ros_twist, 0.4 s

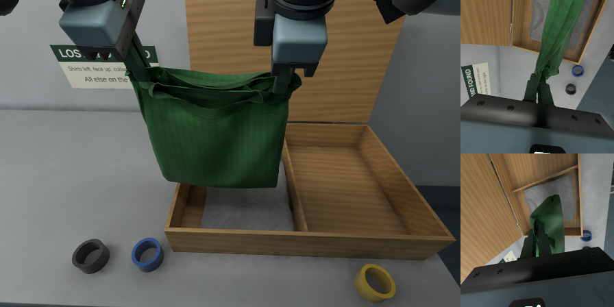R 469 -38 458, 43 -1 -90, -90 -1 -43, 7. L 475 182 465, 42 0 -91, -91 -1 -42, 5. Base. Head 6 43. Camera 149 8 600, 73 7 -68, 10 -100 0

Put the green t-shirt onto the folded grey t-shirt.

right_twist: {linear: {x: 0.000, y: 0.000, z: 0.000}, angular: {x: 0.00, y: 0.00, z: 0.00}}
right_gripper: {position: 0.005}
left_twist: {linear: {x: 0.000, y: 0.000, z: 0.000}, angular: {x: 0.00, y: 0.00, z: 0.00}}
left_gripper: {position: 0.002}
cmd_vel: {linear: {x: 0.005, y: -0.096}, angular: {z: 0.026}}
head: {pan: 0.00, tilt: 0.00}
